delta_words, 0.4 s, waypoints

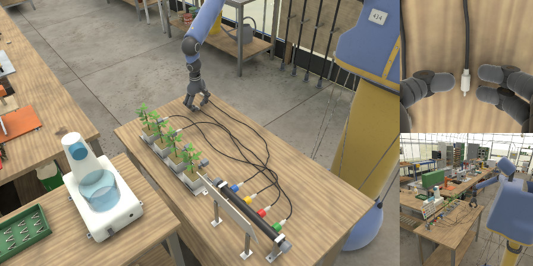R -85 979 1284, 0 100 0, -80 0 -60, 27, tips 0 -26 159, 15 23 160, -15 24 160. Base. Camera 1849, -5 67 74, 100 8 0

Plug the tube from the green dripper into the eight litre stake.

R left 1 down 18 away 1 tipleft 1 close 9t500505497i500493498m500494498 B500500500
